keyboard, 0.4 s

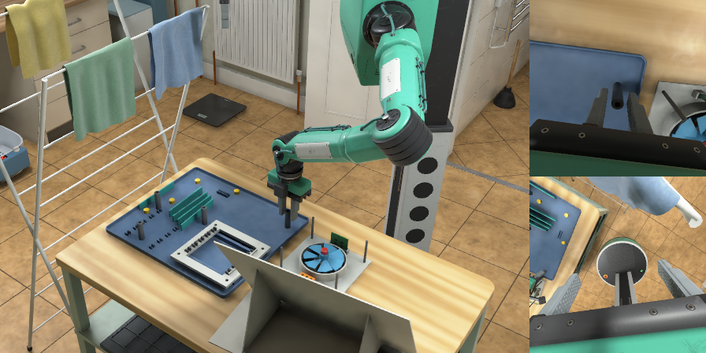R -110 721 1816, 0 100 0, -6 0 100, 110. L 69 1105 1397, 0 100 0, 77 0 -64, 28. Base. Camera 2018, 0 58 82, 100 -1 0

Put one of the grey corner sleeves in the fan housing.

L> a1 x20
